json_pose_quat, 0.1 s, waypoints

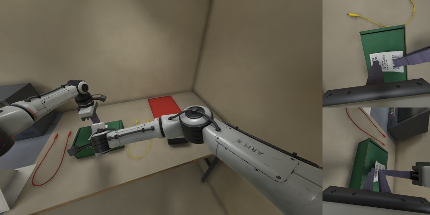R 556 250 106, 64 45 -63, 68 6 73, 14. L 634 264 94, 0 0 -100, -100 -9 0, 0. Base. Camera 153 -16 575, 77 -14 -62, -18 -98 0
{"right": {"position": [0.556, 0.250, 0.106], "rotation": [0.129, 0.546, 0.717, 0.413], "gripper": 0.014}, "left": {"position": [0.634, 0.264, 0.094], "rotation": [0.001, -0.739, 0.674, 0.000], "gripper": 0.000}, "base": [0.000, 0.000, 0.000]}

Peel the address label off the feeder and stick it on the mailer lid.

{"right": {"rotation": [0.129, 0.546, 0.717, 0.414]}, "left": {"position": [0.634, 0.263, 0.090], "rotation": [-0.001, -0.738, 0.675, 0.000]}}
